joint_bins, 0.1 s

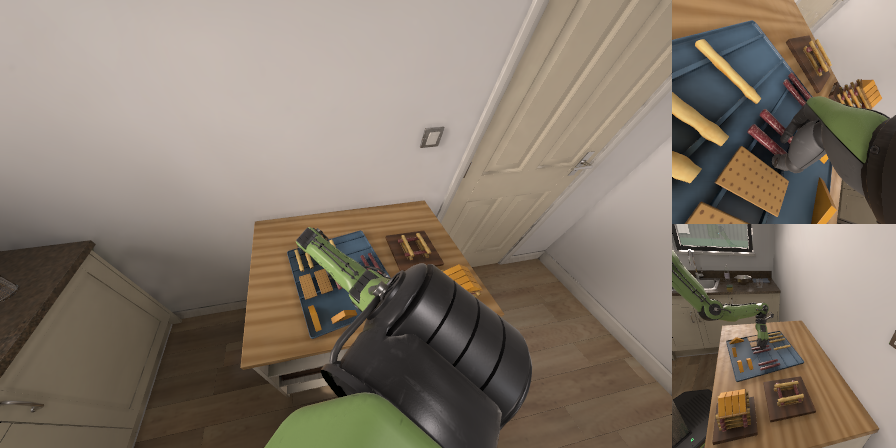R joints 16 25 64 -105 103, 382 -429 32, -16 24 -96, -51 -85 -12, 12, tips 15 28 125, 16 66 125, 7 44 74, -10 40 66. Torso joints 922. Base. Head -52 46. Camera 99 -64 798, 43 -55 -72, -79 -61 0

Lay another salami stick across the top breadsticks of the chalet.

128 128 126 130 128 33 128 128 128 128 128 128 128 128 128 128 128 128 128 128 128 128 128 128
